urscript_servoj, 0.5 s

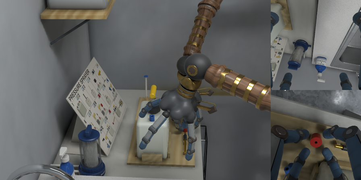R joints -1 72 -128 79 75 -50 7, 526 121 45, 0 0 -100, 8 100 0, 49, tips 0 -34 179, 34 0 179, 0 34 179, -34 0 179. L joints -49 -51 69 132 44 -81 -10, 402 543 268, 36 5 -93, -91 23 -35, 195, tips 0 110 179, 110 0 179, 0 -110 179, -110 0 179. Torso joints 636. Base. Camera -191 1672 1084, 47 -76 -45, -86 -52 -3
servoj([-0.0256, 1.2491, -2.2317, 1.3801, 1.3063, -0.8814, 0.1228]) # right
rq_move(192) # right
set_thumb([0.000, -0.034, 0.179]) # right
set_index([0.034, 0.000, 0.179]) # right
set_middle([0.000, 0.034, 0.179]) # right
set_ring([-0.034, 0.000, 0.179]) # right
servoj([-0.8477, -0.8845, 1.2087, 2.3047, 0.7672, -1.4212, -0.1702]) # left
rq_move(0) # left
set_thumb([0.000, 0.110, 0.179]) # left
set_index([0.110, 0.000, 0.179]) # left
set_middle([0.000, -0.110, 0.179]) # left
set_ring([-0.110, 0.000, 0.179]) # left
set_torso([0.636])
set_base([0.000, 0.000, 0.0000])

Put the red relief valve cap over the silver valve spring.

servoj([-0.0352, 1.2294, -2.2287, 1.3461, 1.3183, -0.8842, 0.0948]) # right
set_base([0.000, 0.000, -0.0002])
